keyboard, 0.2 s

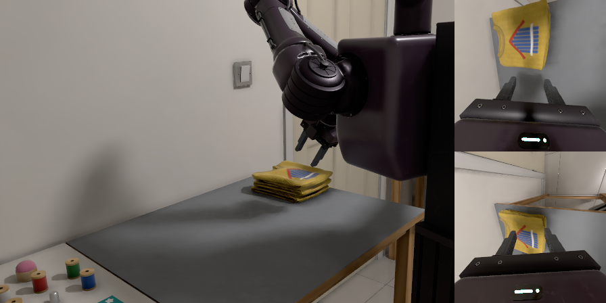R 346 333 1382, -42 85 32, 62 53 -58, 59. L 220 332 1255, -35 85 40, 54 53 -65, 59. Base. Camera 494, -1 24 97, 100 5 0

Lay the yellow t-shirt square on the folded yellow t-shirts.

R> d3 r14 w4 k1 l2 z9 L> a7 r13 s2 k2 l2 z9
